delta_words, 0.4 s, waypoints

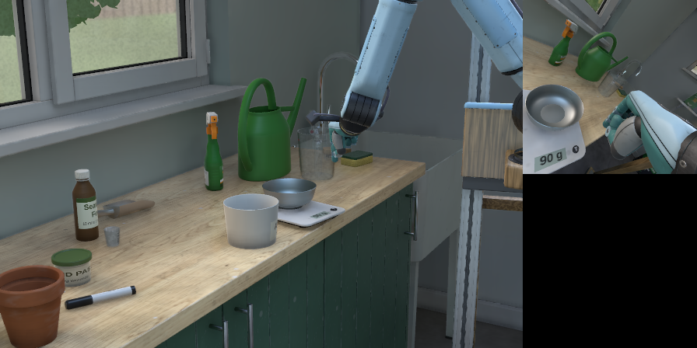R 179 438 1798, -4 94 34, -11 -34 93, 0, tips 21 44 80, 17 48 124, 6 44 75, -10 40 66, -23 39 59. Camera 594, 0 26 97, 100 2 0

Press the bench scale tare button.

R right 0 tipaway 0t500500500i500501500m500500500r500500500l500500501
